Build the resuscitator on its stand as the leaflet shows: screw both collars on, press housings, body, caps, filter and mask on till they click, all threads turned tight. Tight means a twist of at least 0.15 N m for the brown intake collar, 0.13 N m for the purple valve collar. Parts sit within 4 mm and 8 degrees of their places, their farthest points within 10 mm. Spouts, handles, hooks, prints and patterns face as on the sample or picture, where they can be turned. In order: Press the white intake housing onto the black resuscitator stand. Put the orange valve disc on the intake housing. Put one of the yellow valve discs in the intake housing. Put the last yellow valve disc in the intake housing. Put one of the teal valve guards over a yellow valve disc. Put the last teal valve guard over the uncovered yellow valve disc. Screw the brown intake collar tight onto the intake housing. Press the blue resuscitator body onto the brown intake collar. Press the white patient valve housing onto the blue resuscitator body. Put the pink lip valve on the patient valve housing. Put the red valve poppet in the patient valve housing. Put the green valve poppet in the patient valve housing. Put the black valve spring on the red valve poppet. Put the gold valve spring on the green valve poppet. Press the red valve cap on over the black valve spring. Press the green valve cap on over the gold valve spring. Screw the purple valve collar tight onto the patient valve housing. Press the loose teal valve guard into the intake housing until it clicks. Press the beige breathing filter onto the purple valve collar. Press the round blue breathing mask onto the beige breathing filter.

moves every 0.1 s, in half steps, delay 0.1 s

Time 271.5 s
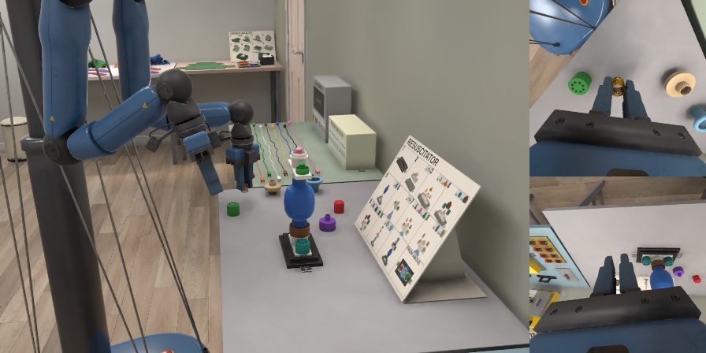C519 R471601518532594489482517597012e383580547 L481641633500600501574499567021e403582650

L555446429
L557446430
L556446432
L554446431
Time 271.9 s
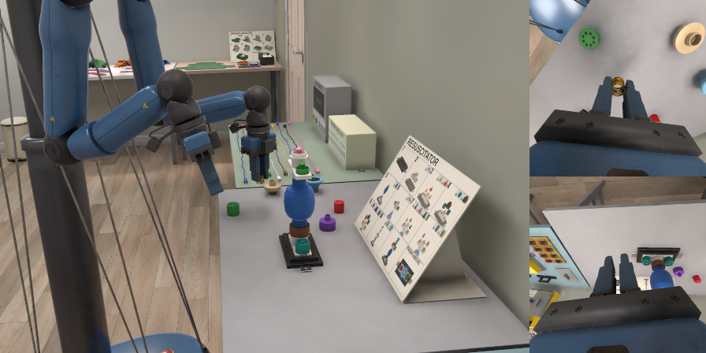C519 R471601518532594489482517597012e383580547 L493629618500600501574499567021e419582644

L554446431
L556446432498500499500
L554444431
L553444429
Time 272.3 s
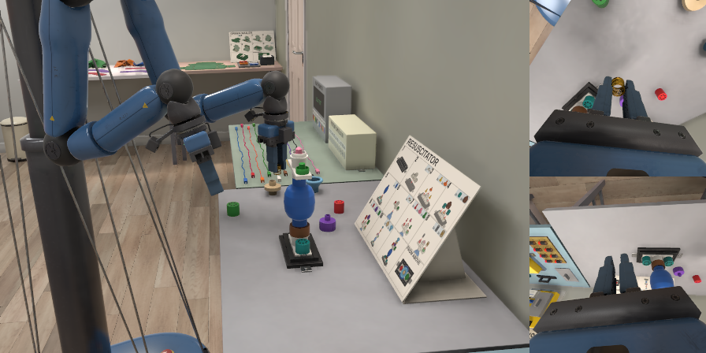C519 R471601518532594489482517597012e383580547 L506617602500600500574500567021e436577635

L551444428
L549444427
L546444425
L543446423
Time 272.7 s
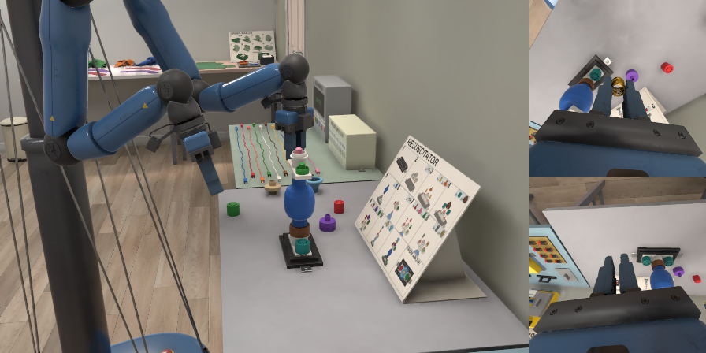C519 R471601518532594489482517597012e383580547 L517604586500600500574500567021e451568624

L539448418
L532452413
L522454411
L504460409
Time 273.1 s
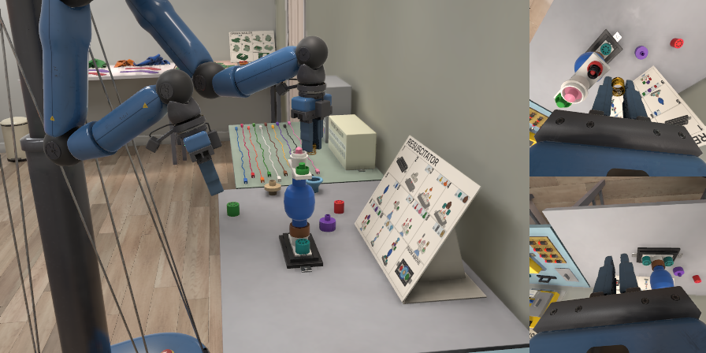C519 R471601518532594489482517597012e383580547 L526593568500600501574500567021e462554611

L487468409
L470482424
L457494442
L463506465
